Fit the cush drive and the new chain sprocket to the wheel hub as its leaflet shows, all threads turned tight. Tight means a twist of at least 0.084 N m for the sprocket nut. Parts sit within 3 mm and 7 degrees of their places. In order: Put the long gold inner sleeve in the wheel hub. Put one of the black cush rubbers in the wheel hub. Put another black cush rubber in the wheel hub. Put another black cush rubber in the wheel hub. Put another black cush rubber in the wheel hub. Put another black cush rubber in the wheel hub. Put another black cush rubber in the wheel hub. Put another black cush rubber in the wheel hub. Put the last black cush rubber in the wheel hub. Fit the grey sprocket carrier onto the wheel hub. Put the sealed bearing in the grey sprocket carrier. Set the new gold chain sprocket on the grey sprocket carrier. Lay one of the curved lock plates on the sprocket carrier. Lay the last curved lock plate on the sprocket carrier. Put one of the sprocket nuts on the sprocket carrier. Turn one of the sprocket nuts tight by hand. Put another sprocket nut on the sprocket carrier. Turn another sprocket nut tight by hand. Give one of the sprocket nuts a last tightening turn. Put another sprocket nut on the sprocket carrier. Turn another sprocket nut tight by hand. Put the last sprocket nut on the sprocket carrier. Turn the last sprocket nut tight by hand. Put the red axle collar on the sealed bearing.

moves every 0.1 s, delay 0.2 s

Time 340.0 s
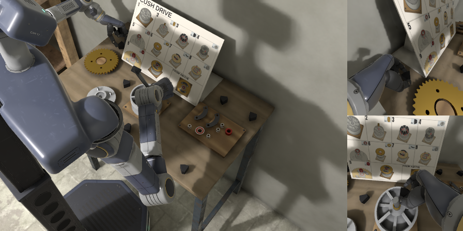C557 R476792471467585542580501560020t515523624i515571625m507545564r490543557l478542552e481774358 L435804549518585450406500466012t515472624i515433625m507456568r490460561l479460555e356744507

R500477498t500500501m500499501r500499501l500499501 L503446493500499500500m500500497r500499498l500499498e485479504
R506470498500501500500 L508454483500495500500e481485499
R516464499500504500500t501501500 L515467468500491500500e476491493
R528472499500508500500t501502500m500500504r500500502l501499502 L519481457500488500500m500499499r499499499l500499499e475496489
R539490498500511500500i500501500m500500506r500498503l501499504 L522490452500486500500e478497489
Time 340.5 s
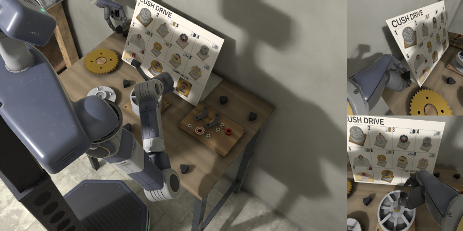C557 R478782471467585542580502560023t514519625i515571625m507544564r490542558l478541552e486771362 L436778546519585451407500463012t515472624i515433625m507456564r491460557l479459552e346734508

R547504498500513500500m499500506r500497504l500500503 L523495450499485500500e484494493
R549510499501513499500m499500505r500498503l501499504 L524496449499485500500r500498499
R548512499501513499500m500500502r500500502 L523497449500485499500
R546512499500513499500m500500502r500500502l501499503e503497499 L522497450500486499500
R546512499500513499500m500500502r500500502e506495501 L522496450499486500500
